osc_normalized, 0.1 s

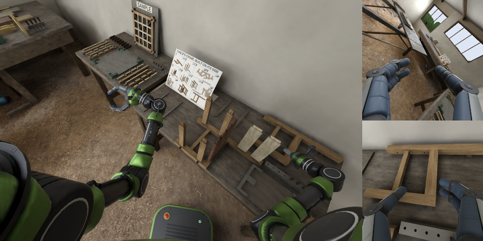R 517 -553 917, 67 -25 -70, -40 -92 -5, 67, tips 0 -42 146, 12 42 147, -12 42 147. L 566 416 1143, -18 97 -16, 69 24 68, 51, tips 0 35 145, 12 -34 146, -12 -34 146. Base. Head 8 55. Camera 104 5 1700, 57 8 -82, 14 -99 0

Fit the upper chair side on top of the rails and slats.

[0.000, 0.000, 0.000, 0.000, 0.000, 0.000, -0.06, 0.000, 0.000, 0.000, 0.000, 0.000, 0.000, 0.000, 0.000, 0.000, 0.000, 0.000, 0.000, 0.000, 0.000, 0.000, 0.18, 0.000, 0.000, 0.000, 0.000, 0.000, 0.000, 0.000, 0.000, 0.000, -0.019, -0.071, 0.034, 0.000, 0.000]
